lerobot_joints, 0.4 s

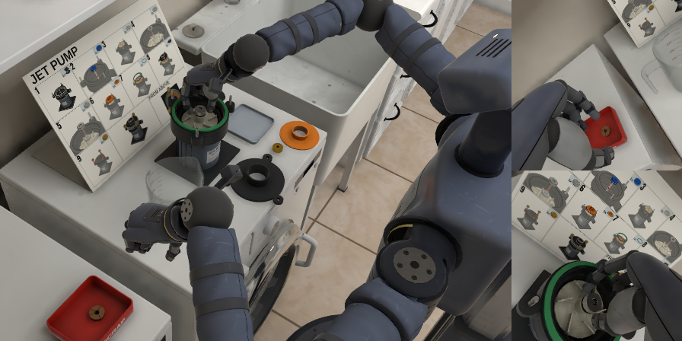R joints 101 26 -99 92 65 -72 72, 621 -61 163, 0 0 -100, 100 0 0, 8, tips 0 30 124, 30 62 125, 7 44 70, -10 41 62, -22 41 56. L joints 88 80 -69 127 74 -80 47, 462 322 216, 0 0 -100, -100 0 0, 25, tips 14 -19 125, 15 -74 125, 7 -43 74, -10 -40 66, -22 -39 60. Torso joints 671. Base. Camera 118 760 1059, 26 -61 -75, -86 -49 11
{"right_j1.pos": 101.2, "right_j2.pos": 25.7, "right_j3.pos": -98.8, "right_j4.pos": 92.2, "right_j5.pos": 65.1, "right_j6.pos": -71.8, "right_j7.pos": 72.2, "right_grip.pos": 8, "right_thumb_x.pos": 0.2, "right_thumb_y.pos": 30.1, "right_thumb_z.pos": 124.1, "right_index_x.pos": 30.2, "right_index_y.pos": 61.5, "right_index_z.pos": 125.1, "right_middle_x.pos": 6.8, "right_middle_y.pos": 44.2, "right_middle_z.pos": 69.9, "right_ring_x.pos": -9.9, "right_ring_y.pos": 41.1, "right_ring_z.pos": 62.3, "right_little_x.pos": -21.7, "right_little_y.pos": 41.2, "right_little_z.pos": 55.9, "left_j1.pos": 87.9, "left_j2.pos": 80.2, "left_j3.pos": -68.9, "left_j4.pos": 127.2, "left_j5.pos": 74.3, "left_j6.pos": -79.8, "left_j7.pos": 47.3, "left_grip.pos": 26, "left_thumb_x.pos": 14.5, "left_thumb_y.pos": -18.6, "left_thumb_z.pos": 124.6, "left_index_x.pos": 14.9, "left_index_y.pos": -74.3, "left_index_z.pos": 125.3, "left_middle_x.pos": 6.5, "left_middle_y.pos": -43.4, "left_middle_z.pos": 73.7, "left_ring_x.pos": -10.1, "left_ring_y.pos": -40.4, "left_ring_z.pos": 66.4, "left_little_x.pos": -21.5, "left_little_y.pos": -39.3, "left_little_z.pos": 59.8, "t1.pos": 670.9, "forward.pos": 0.0, "left.pos": 0.0, "turn_left.pos": 0.0}

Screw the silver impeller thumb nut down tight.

{"right_j1.pos": 101.2, "right_j2.pos": 25.7, "right_j3.pos": -98.8, "right_j4.pos": 92.2, "right_j5.pos": 65.1, "right_j6.pos": -71.8, "right_j7.pos": 72.2, "right_grip.pos": 0, "right_thumb_x.pos": 16.3, "right_thumb_y.pos": 45.0, "right_thumb_z.pos": 122.9, "right_index_x.pos": 22.0, "right_index_y.pos": 44.3, "right_index_z.pos": 120.4, "right_middle_x.pos": 6.8, "right_middle_y.pos": 44.2, "right_middle_z.pos": 69.6, "right_ring_x.pos": -9.9, "right_ring_y.pos": 41.1, "right_ring_z.pos": 62.4, "right_little_x.pos": -21.4, "right_little_y.pos": 41.3, "right_little_z.pos": 55.9, "left_j1.pos": 87.9, "left_j2.pos": 80.1, "left_j3.pos": -68.9, "left_j4.pos": 127.2, "left_j5.pos": 74.2, "left_j6.pos": -79.8, "left_j7.pos": 47.3, "left_grip.pos": 27, "left_thumb_x.pos": 14.6, "left_thumb_y.pos": -18.6, "left_thumb_z.pos": 124.7, "left_index_x.pos": 14.8, "left_index_y.pos": -74.3, "left_index_z.pos": 125.3, "left_middle_x.pos": 6.5, "left_middle_y.pos": -43.5, "left_middle_z.pos": 73.9, "left_ring_x.pos": -10.1, "left_ring_y.pos": -40.6, "left_ring_z.pos": 66.4, "left_little_x.pos": -21.3, "left_little_y.pos": -39.3, "left_little_z.pos": 59.8, "t1.pos": 670.9, "forward.pos": -0.1, "left.pos": 0.0, "turn_left.pos": 0.0}
